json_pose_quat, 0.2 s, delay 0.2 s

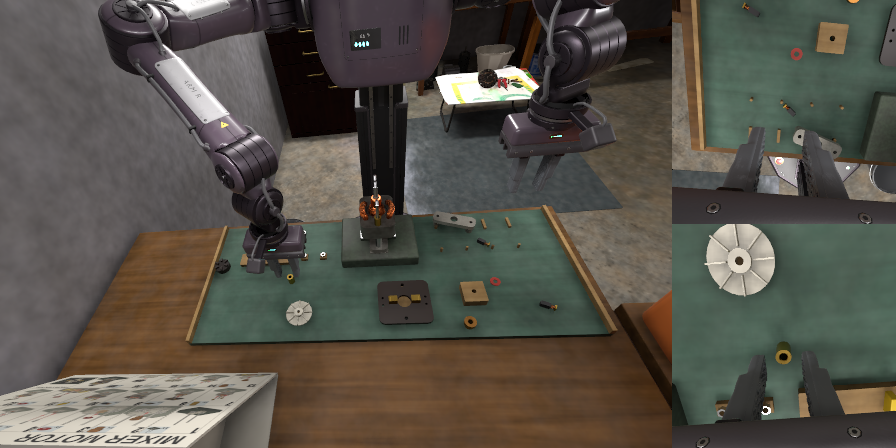R 497 -222 56, 0 0 -100, 3 -100 0, 28. L 451 225 230, 0 0 -100, 3 -100 0, 30. Base. Camera 879 -22 623, -66 -13 -74, -6 99 -13
{"right": {"position": [0.497, -0.222, 0.056], "rotation": [0.000, 1.000, 0.016, -0.001], "gripper": 0.028}, "left": {"position": [0.451, 0.225, 0.230], "rotation": [0.000, -1.000, -0.016, -0.001], "gripper": 0.030}, "base": [0.000, 0.000, 0.000]}

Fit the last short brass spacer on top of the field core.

{"right": {"position": [0.498, -0.222, 0.037], "rotation": [0.001, 1.000, 0.016, -0.001]}}
